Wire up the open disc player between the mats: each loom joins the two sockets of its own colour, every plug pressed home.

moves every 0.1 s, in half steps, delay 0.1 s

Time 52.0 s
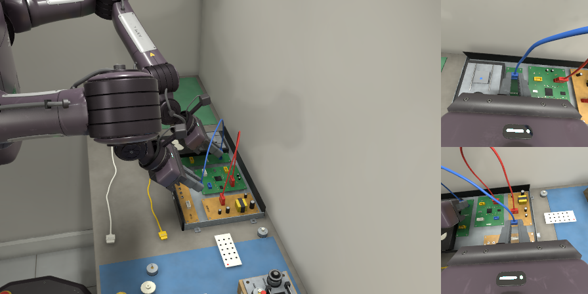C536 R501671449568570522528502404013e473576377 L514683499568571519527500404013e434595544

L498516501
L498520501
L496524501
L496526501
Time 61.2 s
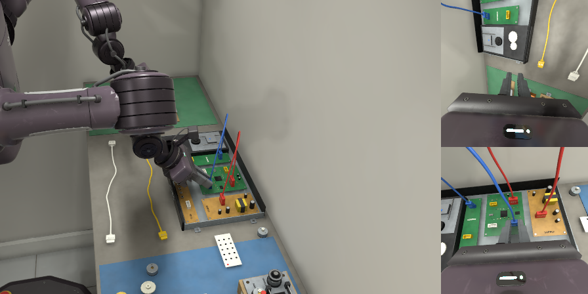C536 R507684467568570521528501404013e477586397 L465665520548587513417550476012e396577569

hold
R497494497
R483476493502500499500
R465456484499498498500
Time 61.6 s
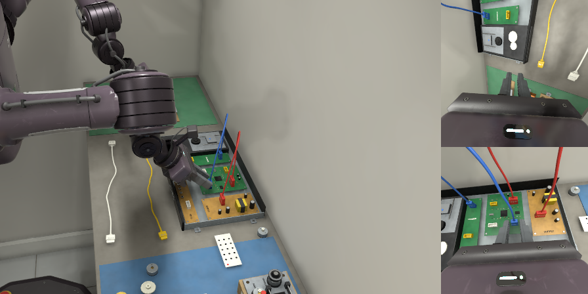C536 R506683467568570521528502404021e477586396 L465665520548587513417550476012e396577569

R459440469489486497500
R461434451478472497505
R471436436468460498500
R481446428461452498506
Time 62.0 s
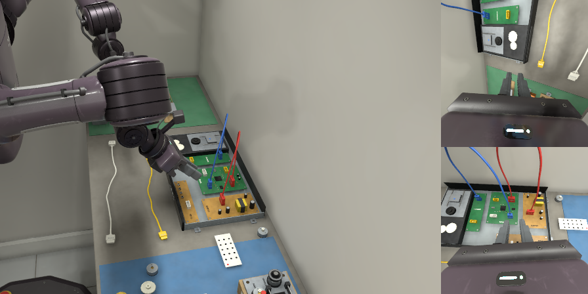C536 R498670459566571523542490410021e475577389 L465665520548587513417550476012e396577569

R486462429459448496500e466466400
R486476435459448496500e470498400 L497502497503498503503
R488488443459448496500e475518414 L492518494516494518500
R491496451458448494500e480526429 L489532487527492533506
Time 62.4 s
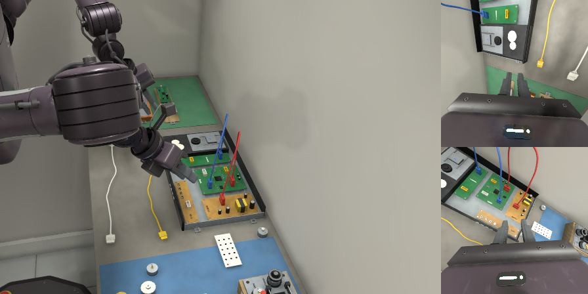C536 R495663445559577524571465439027e468569368 L464666520546588516416548476012e397576568

R493504452458448494500e481530441 L488536483533490538500e640458386
R491508451459448496500e480526450 L486532483533488538504e623460366
R488508449457448497500e480518456 L483530486533488538500e604474358
R487506454459450496500e482522462 L481528487534488540503e588492355
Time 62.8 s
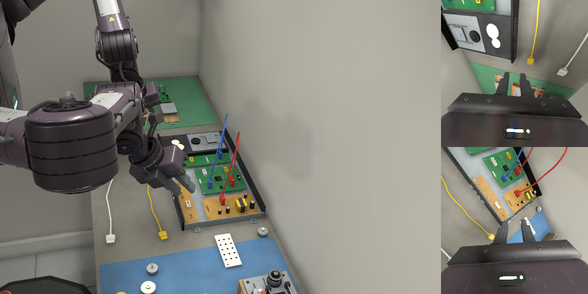C536 R494664434552583521585450484027e463575353 L462674517518590540406528479022e424568546

R489504466467460496500e487518473 L481528487534490540500e574512351
R492504475476470497500 L485528486532490536500e557526356
R495502485485482499500 L488522489524492528500e536528382
R498500492493490498500 L491514492517494520500e521524414
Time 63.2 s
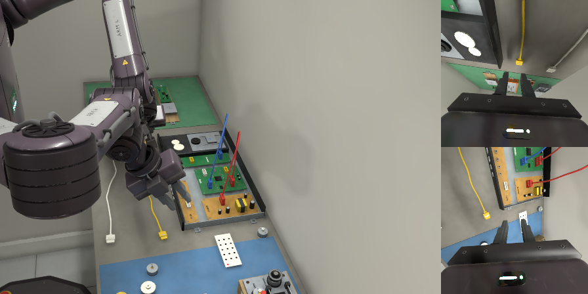C536 R492665427549586516584449520027e460578347 L459680513489578562403507475025e440569514

R496498499497496499500 L492508496511496513500e513522448
L493504498506498506503e508520472
R497498503
L498500501500500500500
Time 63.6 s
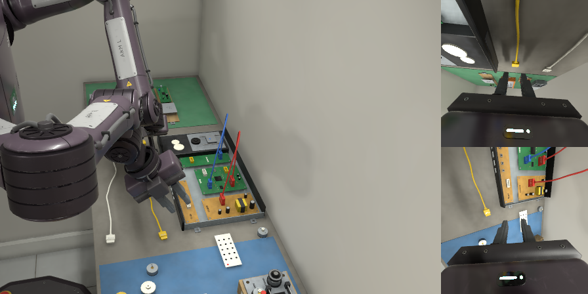C536 R492666426549586516583449523027e459578346 L458682512481572567404501472025e443573501

hold
hold
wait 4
R497498503 L497500503
R497498505 L495500506
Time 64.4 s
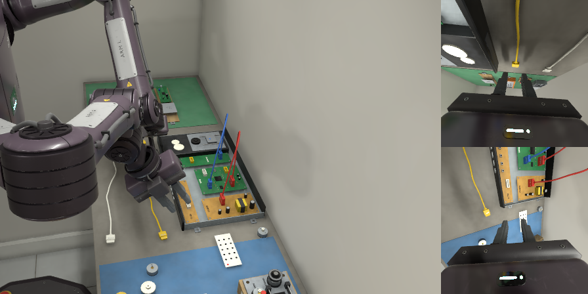C536 R492665426549586516583449523027e459578346 L458682512481572567404500472028e443573501

R497498505 L495500506
hold
hold
hold
